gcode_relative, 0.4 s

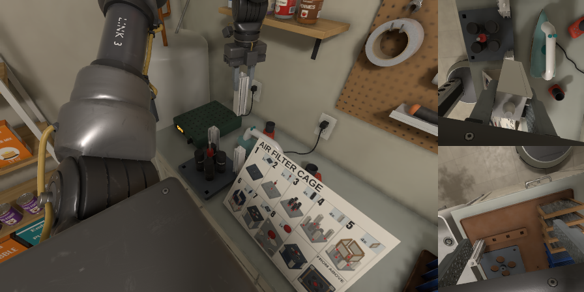R 344 -388 1238, 0 0 -100, 0 100 0, 110. L 506 505 1289, 0 0 -100, 97 -26 0, 36. Base. Head 54 43. Camera 99 67 1586, 43 59 -69, 81 -59 0

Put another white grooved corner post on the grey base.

T1 G91 G1 X-0.7 Y-0.7 Z0.1
T2 G91 G1 X0.7 Y-0.9 Z0.4 A0.0 B0.0 C0.0 S23.5
M100 (base) 0.0 0.0 10.5
